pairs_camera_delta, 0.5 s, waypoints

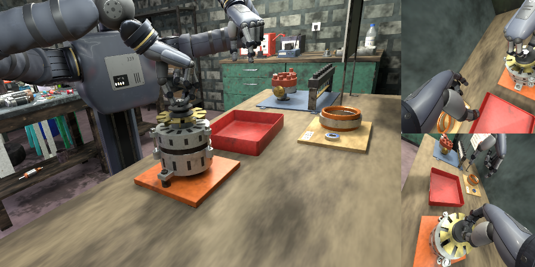R -51 -80 585, 9 92 37, 93 -21 31, 11, tips 16 34 124, 24 59 125, 7 61 125, -10 42 56, -22 42 51. L 113 -207 680, 9 92 37, -40 -31 86, 45, tips 15 -6 125, 15 -87 125, 6 -44 74, -10 -40 66, -21 -39 60. Camera 345, -9 -92 -37

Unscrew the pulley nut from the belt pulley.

R: position x=+2 y=+0 z=+1 rotation rx=-5.2 ry=-52.3 rz=-21.1 grip=-11 thumb thumb_x=+0 thumb_y=+12 thumb_z=-4 index index_x=-2 index_y=-5 index_z=-2 middle middle_x=+0 middle_y=-6 middle_z=-2 ring ring_x=-1 ring_y=+1 ring_z=-1 little little_x=+0 little_y=+0 little_z=+0 | L: position x=+1 y=+0 z=+1 rotation rx=+0.0 ry=+0.0 rz=+0.0 thumb thumb_x=+0 thumb_y=+0 thumb_z=+0 index index_x=+0 index_y=+0 index_z=+0 middle middle_x=+0 middle_y=+0 middle_z=+0 ring ring_x=+0 ring_y=-1 ring_z=+0 little little_x=+1 little_y=+0 little_z=+0
